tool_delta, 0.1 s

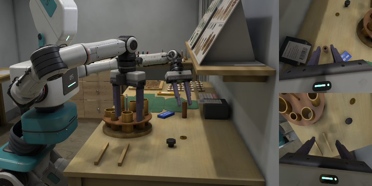R -46 330 1043, 0 100 -1, 79 0 -61, 92. L 214 383 1397, 15 82 -55, -97 0 -25, 44. Base. Camera 458, 0 23 97, 100 2 0

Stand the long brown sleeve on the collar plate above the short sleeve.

R500500500 L499500504500500500500
